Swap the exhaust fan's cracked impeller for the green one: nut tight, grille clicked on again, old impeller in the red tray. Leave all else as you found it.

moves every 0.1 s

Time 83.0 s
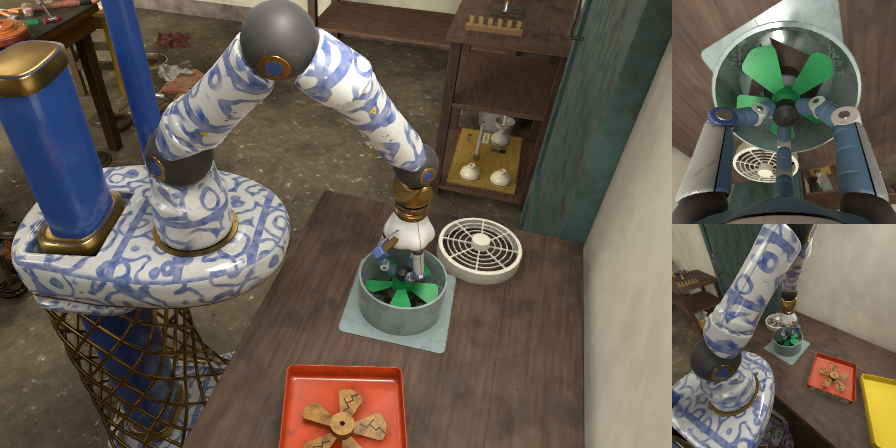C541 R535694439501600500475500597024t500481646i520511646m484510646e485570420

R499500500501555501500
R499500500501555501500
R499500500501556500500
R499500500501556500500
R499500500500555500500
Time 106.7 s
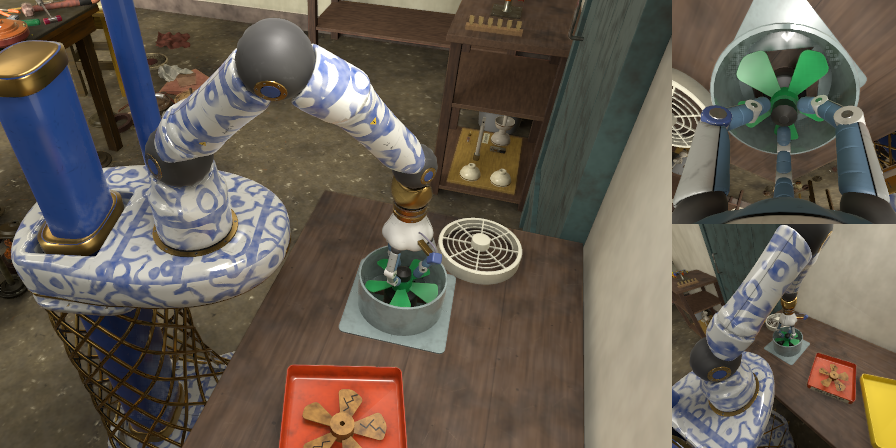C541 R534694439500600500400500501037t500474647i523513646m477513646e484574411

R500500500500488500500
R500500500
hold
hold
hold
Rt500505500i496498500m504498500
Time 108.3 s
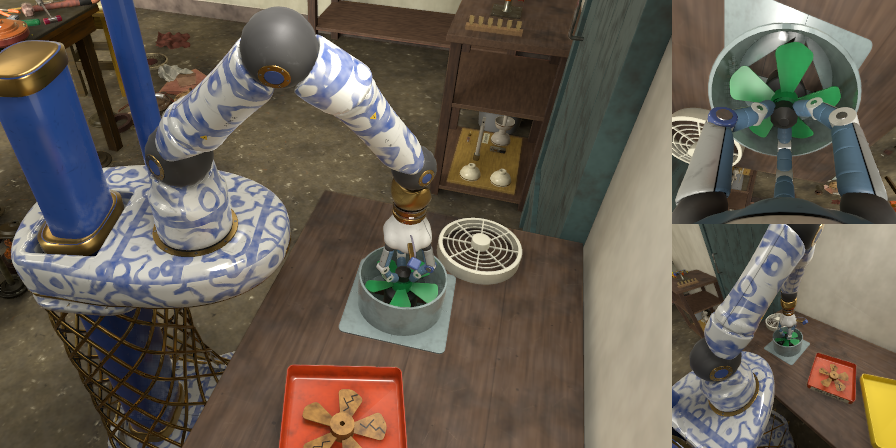C541 R534695439500600500418500557024t500481646i517510645m483511645e485572417

R500503500500556501500t500520490
R500503500500556500500
R500502500501556500500
R500502500501556501500
R500503500501556501500
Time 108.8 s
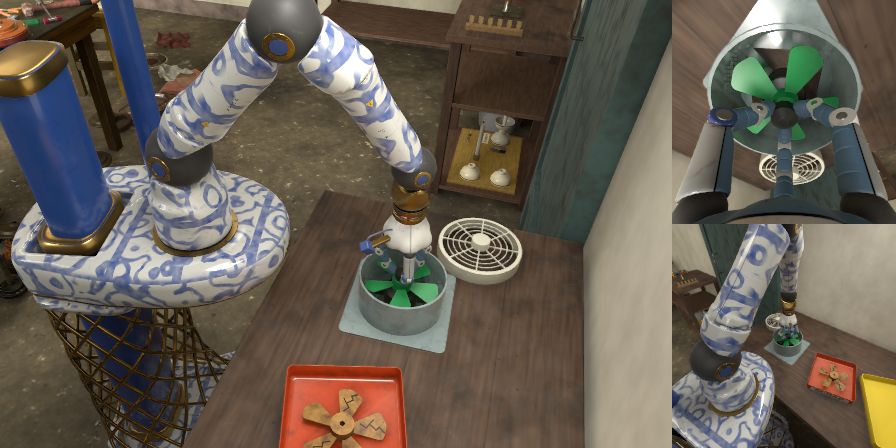C541 R534695439500600500507500600024t500481646i517511645m483511645e486568428

R500503501500555501500
R500503501500555501500
R500503500501556500500
R500503500501556500500
R500503500501556500500
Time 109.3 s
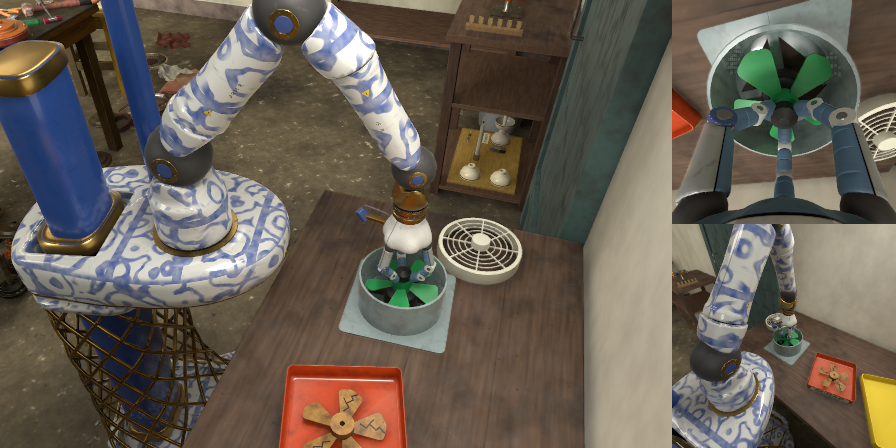C541 R534695439500600500589499545024t500481646i517511645m483511645e487567437

R500502500500556500500
R500503500500556500500
R500503500501556500500
R500503500501556500500i477485486m522484486
R500503500501556500500
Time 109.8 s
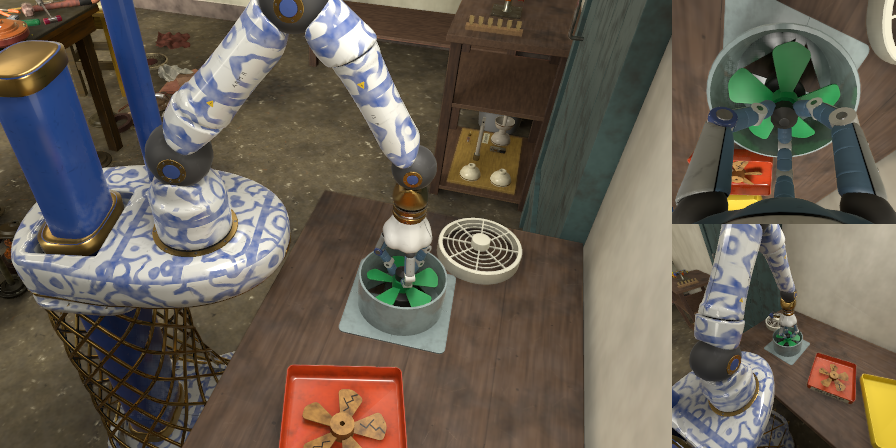C541 R534695439501600500589500455024t500481646i517510645m483511645e488566447

R500503500500556500500
R500503500500555500500
R500504500500555500500
R500503500501556500500
R501503500501550500500
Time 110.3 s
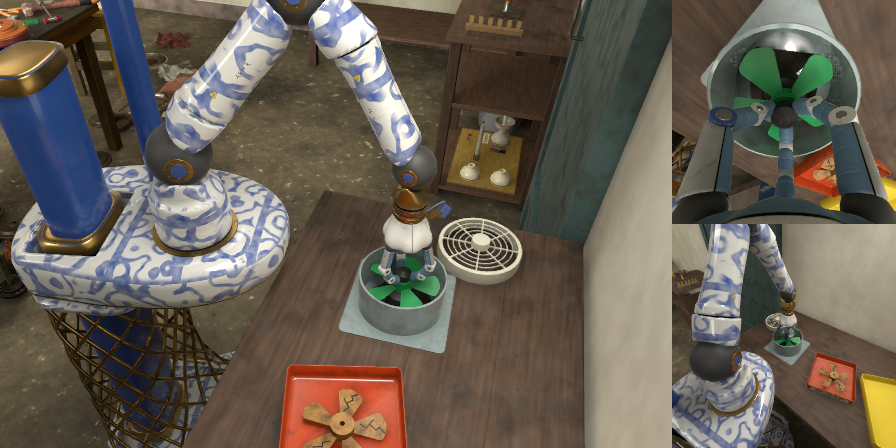C541 R534695440500600500498500400024t500480646i519508645m485513645e489568456

R501504500500539500500i474489485m519480486
R501504500500532500500i472492485m517479486
R501503500500530500500
R501500500500500500500i468496485m514479488
hold
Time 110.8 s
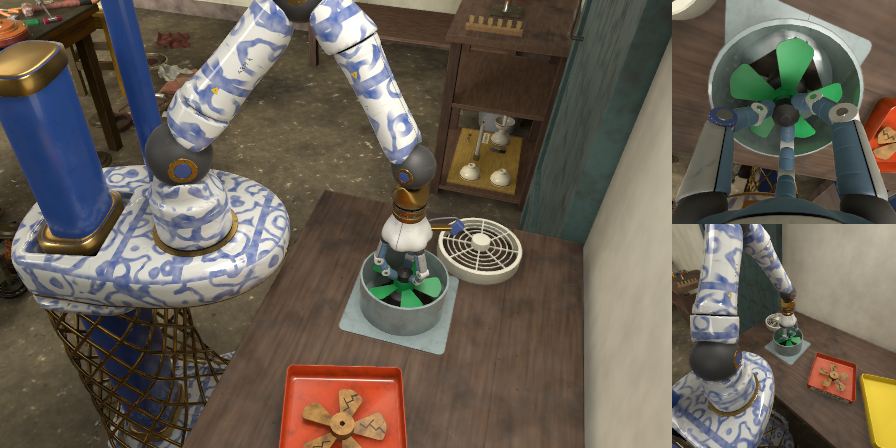C541 R534695440501600500449501414024t500481646i523505645m488513644e489568460

Rm514478487
hold
hold
Rt501519490i470493485m516481487
R499501500500500500500t500509496i486496494m508492495
R499501500500499500500t500499500i499500500m500500501
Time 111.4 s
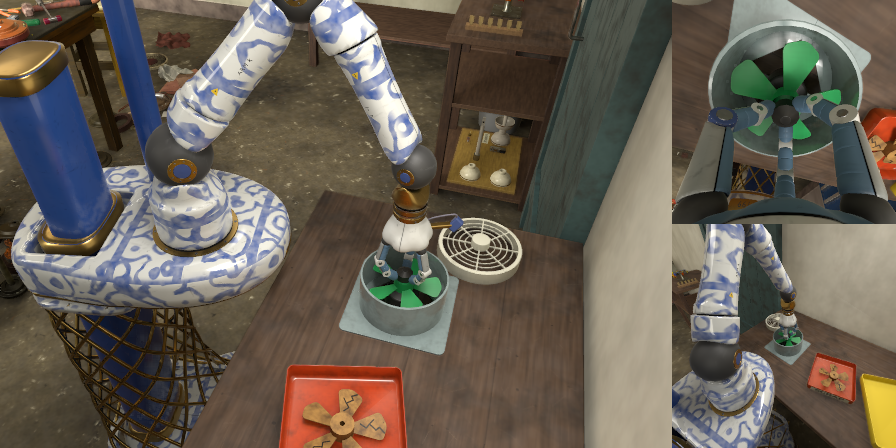C541 R535695440501600500460501408024t500481646i521507646m485511645e489568460

R500500500500497500500i501500500m499500500
R500501500500491500500t500499500i501501500m498500500
R500501500500475500500t500498500i501501500m498501500
R500500500500458501500t500497500i502502500m498502500
R500500500500450501500i503500500m498502500
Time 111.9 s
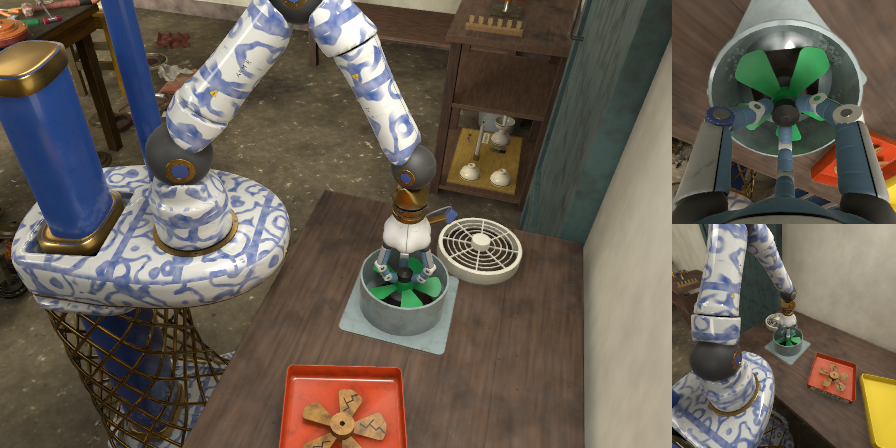C541 R534695440501600500486500401030t500478646i524510646m483512646e489568456

R500499500500449500500
R500499500500449499500t500499500i500501500m497500500
R500499500500449500500t500498500i498502500m497500500
R500499500499449500500i498503501m497500501
R501499500499448500500
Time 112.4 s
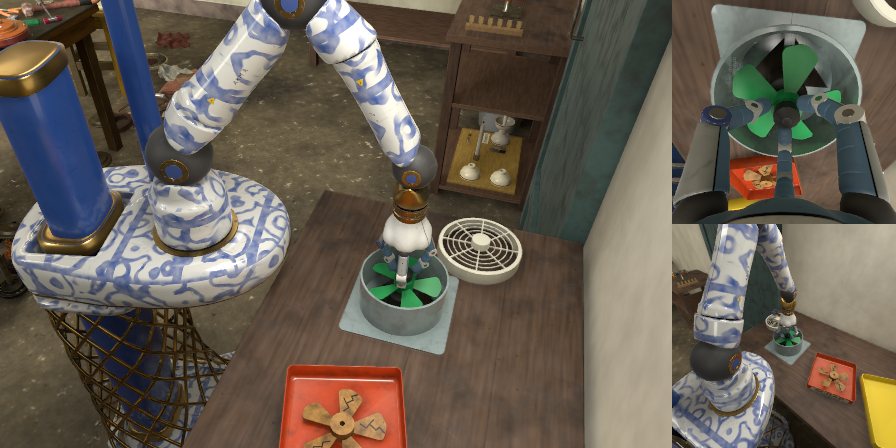C541 R534695440501600500579500439036t500474646i524512646m479513646e488566448

R500499500500448500500m498500501
R500499500500453500500
R500499500500471500500
R500500500500489500500i500501500
R500500500
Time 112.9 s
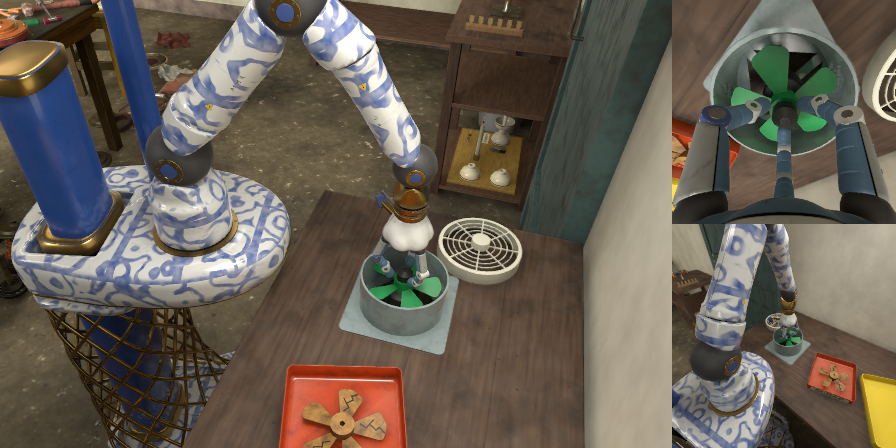C541 R535694440501600501600499500037t500474646i524513647m477513647e487566442

hold
Rt500502501i497499500m502498500
R500500500500501500500t500504501i495497500m504497500
R501500499t500505500m505497500
R501500499500502500500t500506500i495497500m501500500
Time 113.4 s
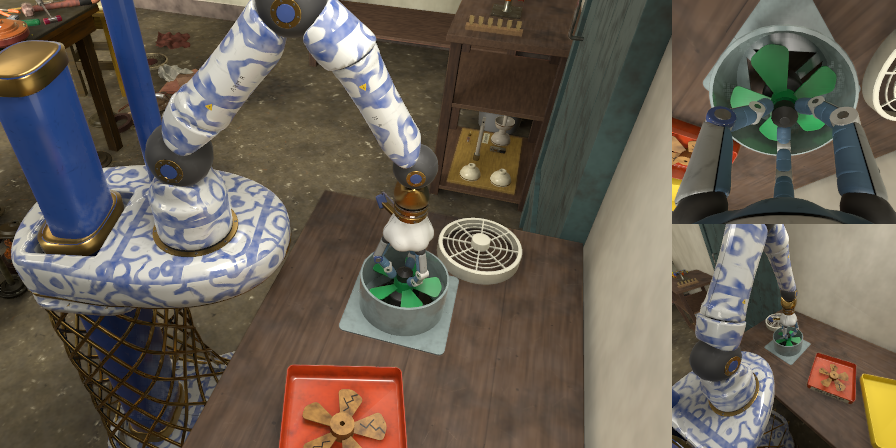C541 R535694439501600501600499499029t500478647i520511647m480511647e487566442

R501500500500502500500t500506500i499500500
R500500500500504500500t500504498i493497497m507496497
R500502499500506500500t500511494i484491492m517490492
R501503499500508500500t500517490i476487486m525486486
R500503500500510500500t500519490i474487484m524485485
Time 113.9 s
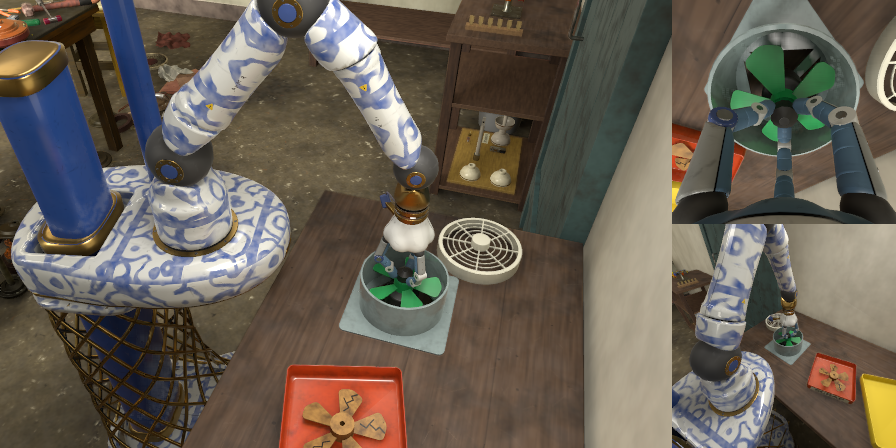C541 R535695439501600501599499488024t500480646i519509646m483511646e488566443

R500503500500517500500t500520489i473487483m525484484
R500503500500524500500t500520490m523484485
R500503501500527500500i472489484m522482485
R500503501501527500500i470492484m519480486
R501503501501522501500
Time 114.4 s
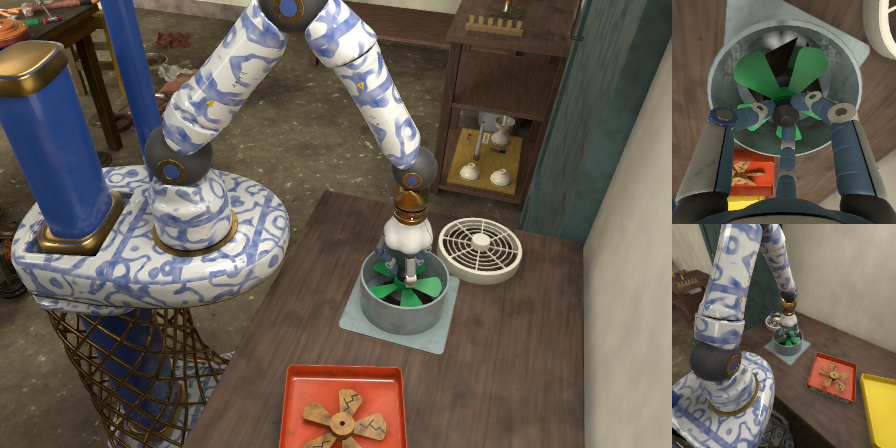C541 R535695439501600501586500449024t500481646i523504646m488514645e488566446

R501503501500515501500i467496484m516477486
R500500500500495500500i465498484m515477487
hold
Rt501519490i465499483m515476486
hold
hold
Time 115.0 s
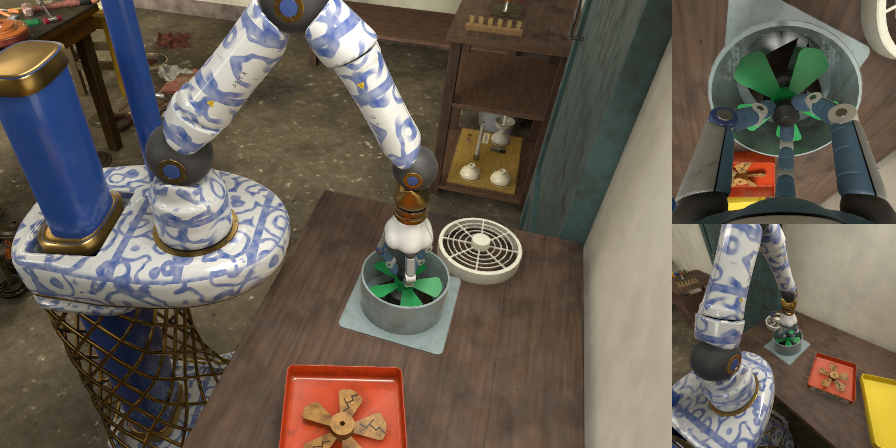C541 R535695439501600501587500451024t500481646i522505646m486512645e488566446

R500500499t501512494i477496490m512488492
R500499499t500502499i496500499m502497499
Rt500499500i501500500m499500500
R500497500t500499500i500501500m498500500
R500489500499501500500t500499500i500502500m498501500
R502481501t500498500i500502500m498501500
R510476508t500493499i504506499m492503500
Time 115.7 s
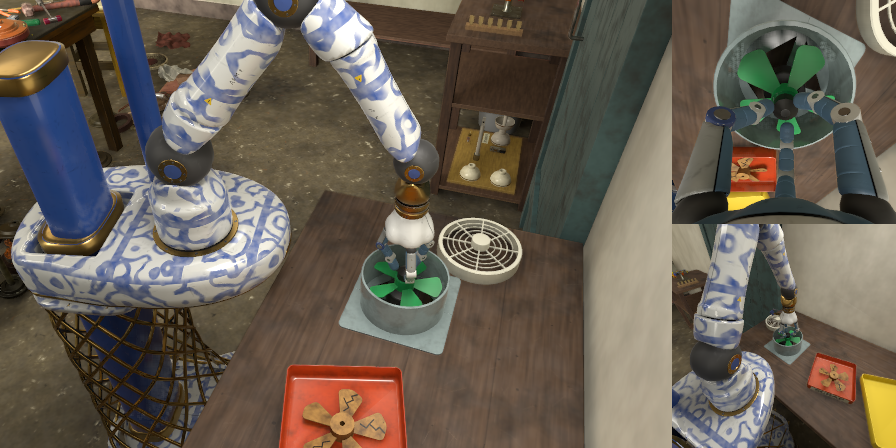C541 R535691439501600500587499450030t500478646i525507647m484514646e485564447

R522478516499500501500t500487500i508510500m486505501
R534486525t500483500i512512500m483507500
R542495531t500487501i509509501m486505501
R545500534500499500500
R546500534i501503500m496501500
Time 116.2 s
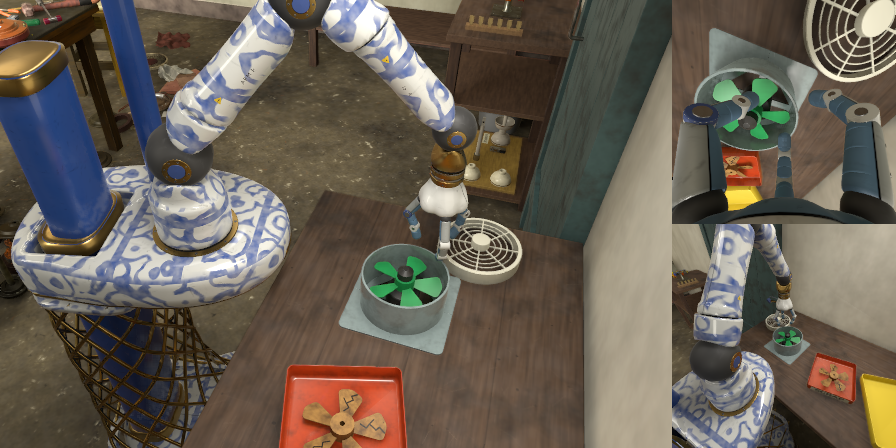C541 R551684451500600499587500450064t500460646i536519647m466520647e492570454

R545500534t500499500
R545501534501499499500
R545504533
R543508531
R531519523
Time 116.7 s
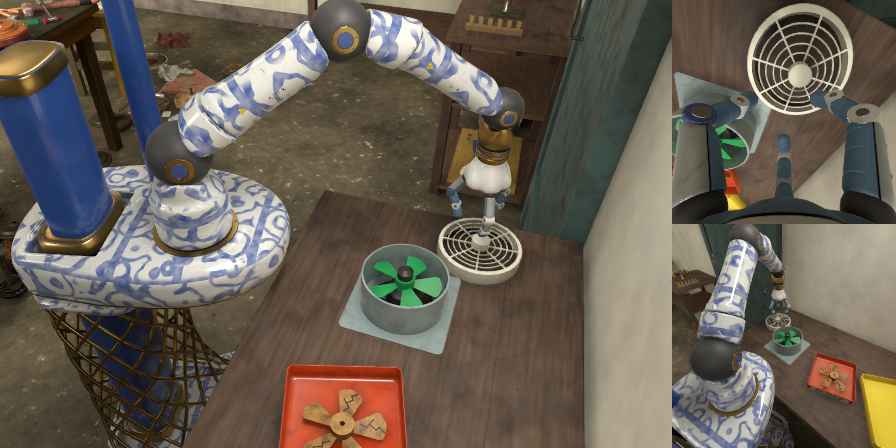C541 R577686471499600499587501451067t500458647i536521647m464521646e506587462

R518528513500501499500
R508525505
R502517501501501499500
R500508500
R500503499
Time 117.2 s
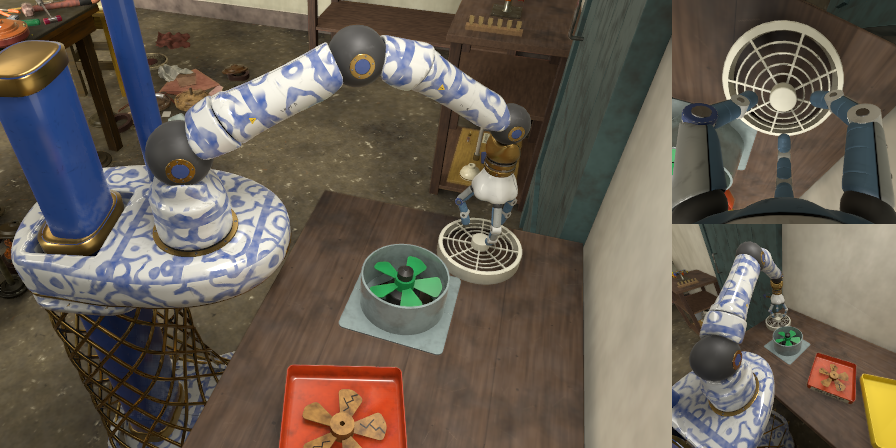C541 R582696475500600500587500450067t500458647i536521647m464521646e511597464

hold
hold
R499504500t500503500i498498500m502499500
R498510500t500505500i496497500m504497500
R498516500t500505500i496497500
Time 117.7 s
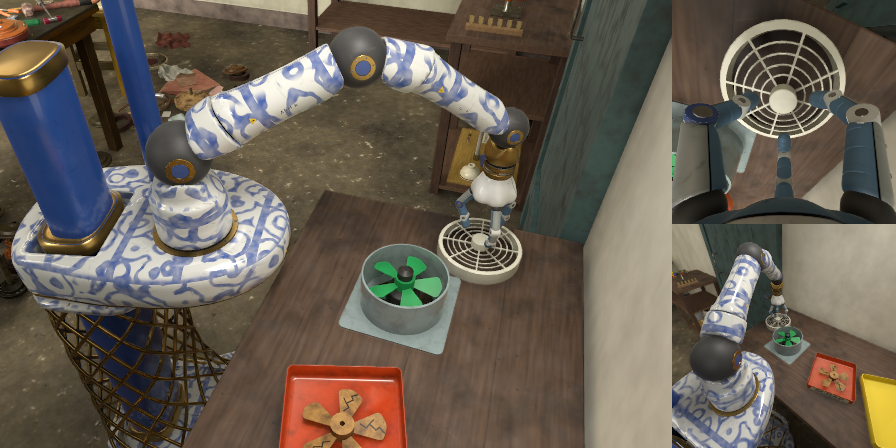C541 R582698475500600500587500450063t500461647i535520647m466520646e511597464

R499519500t500505500i495498500m504497500
R499516500t500505500i495498500m504498500
R499511500t500505500i495498500m504498500
R500505500t500505500i496497500m504498500
R500502500t500505500i496497500m504498500
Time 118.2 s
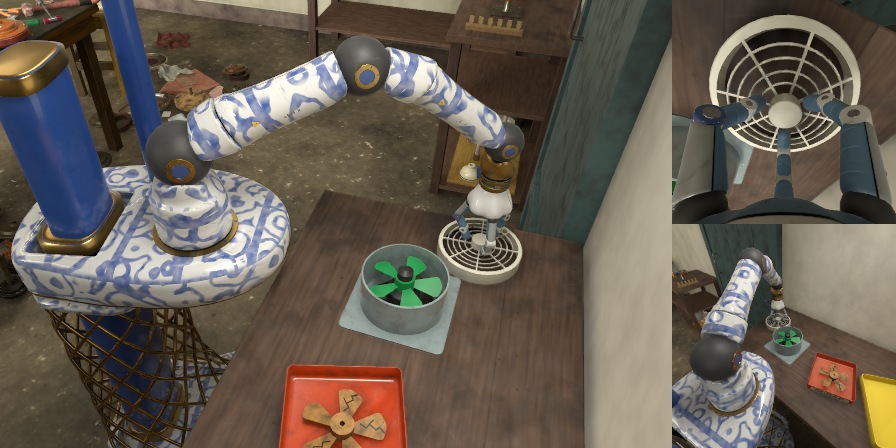C541 R581705475500600500587500450050t500468647i528517647m471517646e513601465

R500500500t500505500i496497500m504498500
Rt500505500i495497500m504498500
Rt500505500i495497500m504498500
Rt500505500i495497500m504498500
Rt500500499i500500499m504498500
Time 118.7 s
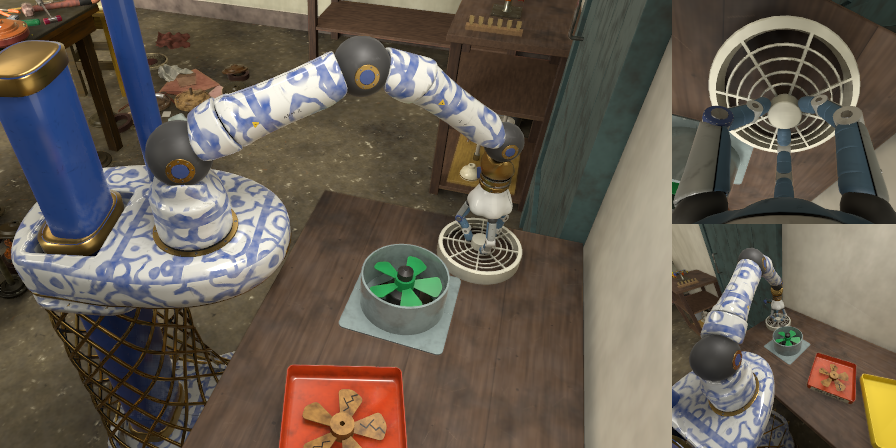C541 R581706475500600500587500450037t500475647i523513647m476514646e513601465

Rt500500499i500500499m504498500
Rt500502499i498499499m500499500
Rt500513495i483490493m512493494
Rt500522491i473485486m522487487
Rt500524488i470483482m527485483
Rt500523489i472483483
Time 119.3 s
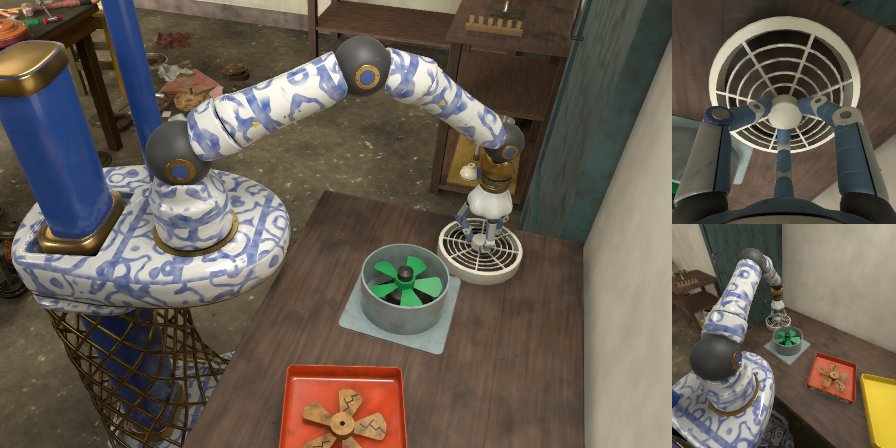C541 R581706475500600500587500450032t500477646i521513646m479512646e513601465

Ri472482483
R500498500
R500494500
R500488500
R500477500
R500467500500499500500
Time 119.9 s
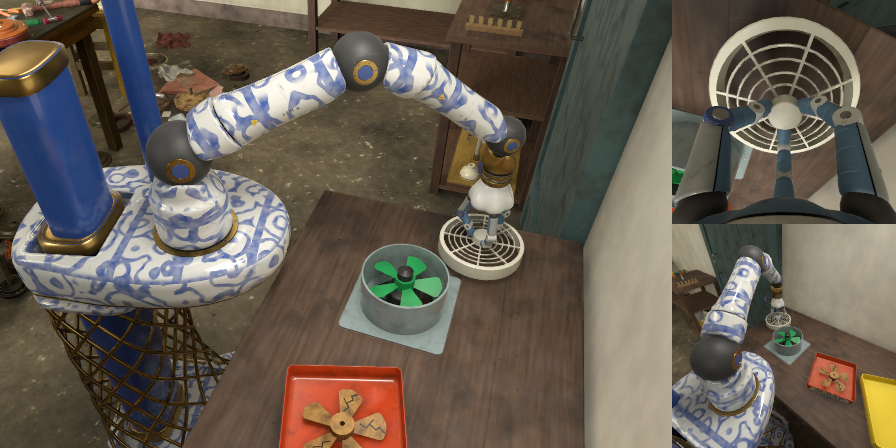C541 R581701475500600500587500450032t500477646i521513646m480512646e512598465

R499458500
R499453499500499500500t500525487i469480479m530484481
R494453495499498500500t500527485i466478475m533482477
R487457490t500530483i463476472m535480474
R475468482
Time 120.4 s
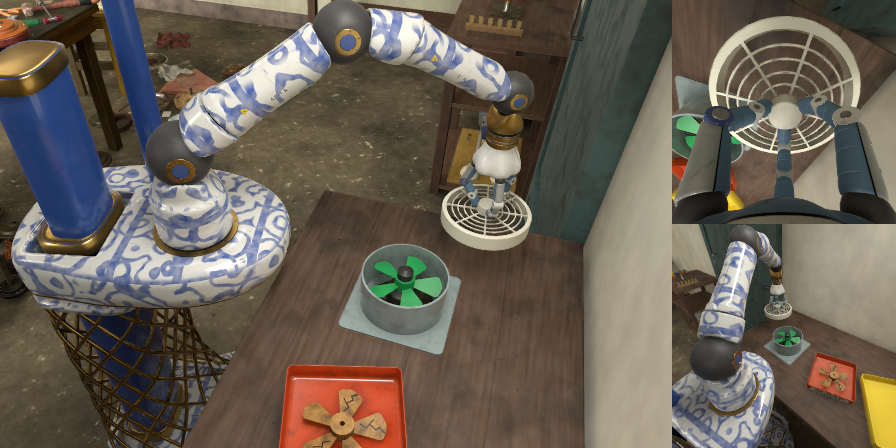C541 R579677473501600500588499453031t500477646i522513646m480512645e504584463

R464481473
R458492468500501501500
R457497468500502501500
R457499468
R456500467500501501500
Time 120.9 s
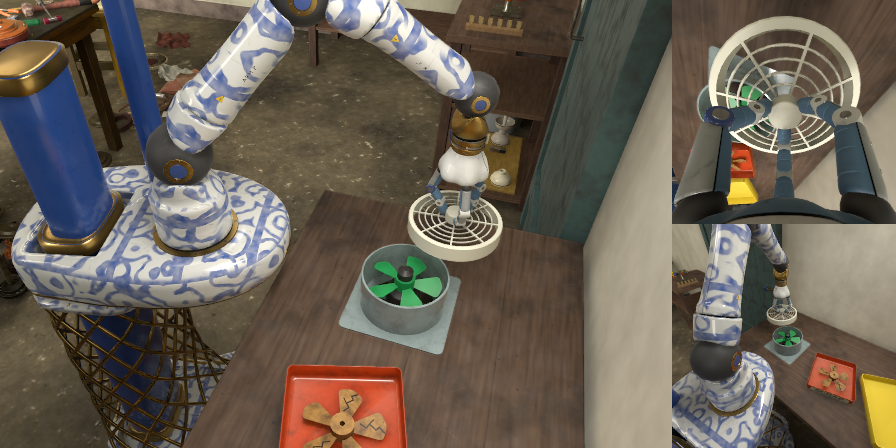C541 R557672457501600500587499451031t500477646i522513646m480512645e489567455

R456500467500501501500
R457500468
R462504473500501501500
R470508478
R484510487
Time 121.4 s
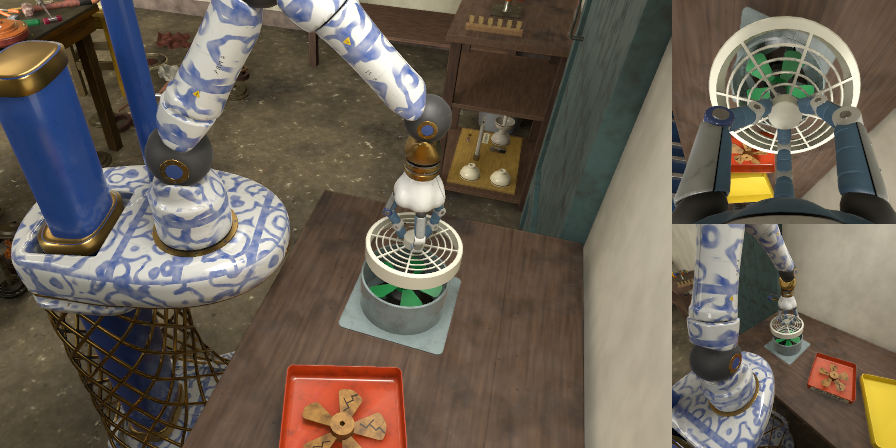C541 R537675441500600501586500450031t500477646i522513646m480512645e476559449

R495511495
R500507500
hold
hold
hold
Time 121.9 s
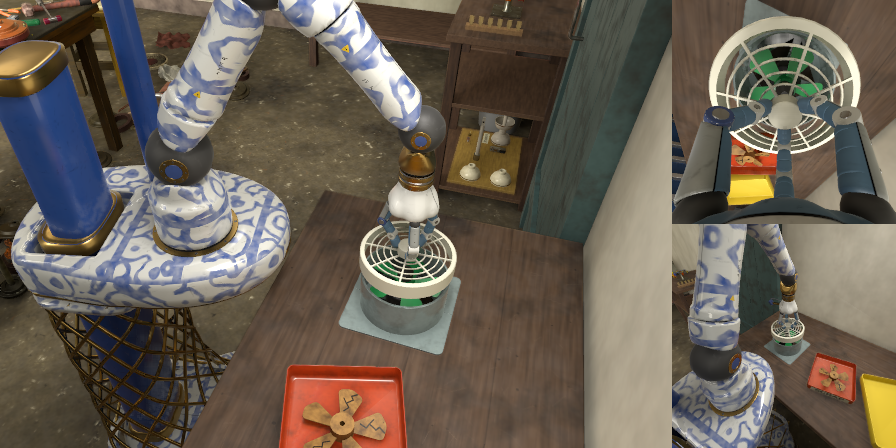C541 R535678440500600500586500450031t500477646i522513646m480512645e477559448

R500505499
R500511499
R500516500
R500518500
R499515500
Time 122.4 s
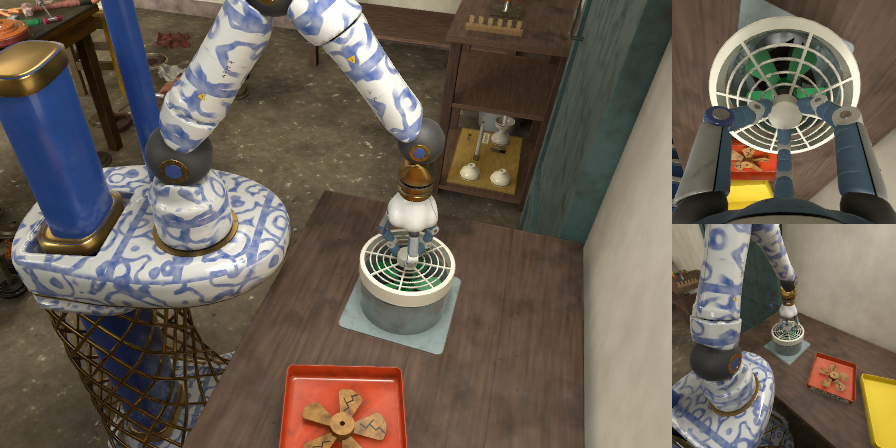C541 R535684440500600500586500450031t500477646i522513646m480512645e482562448

R499512500
R500511500
R500511500
R500515500i462478472
R500517500
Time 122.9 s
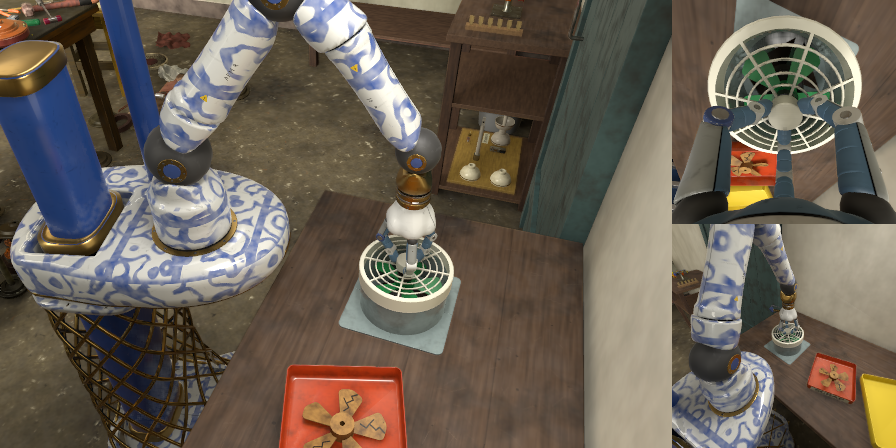C541 R535687440500600500586500450031t500478645i522513646m480512645e484563448

hold
hold
R500513500
R500509500
R501506500
R500503500
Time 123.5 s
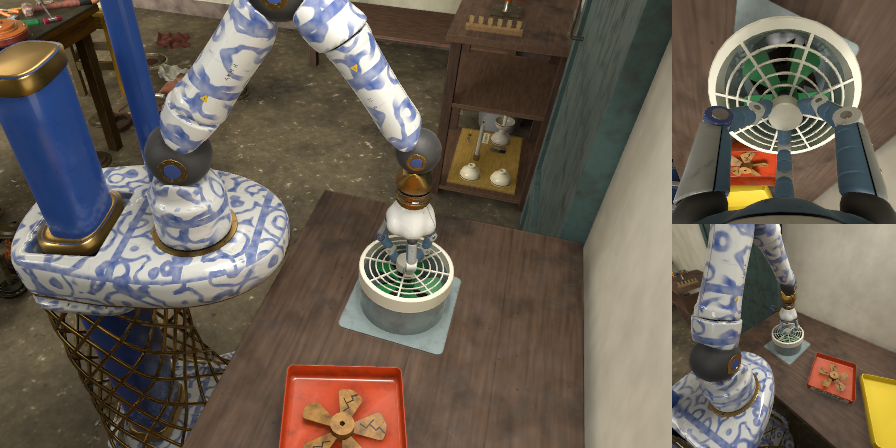C541 R535687440500600500586500450031t500478645i521513646m480512645e484563448

R500501500
R500500500
R500500500499500500500
hold
hold
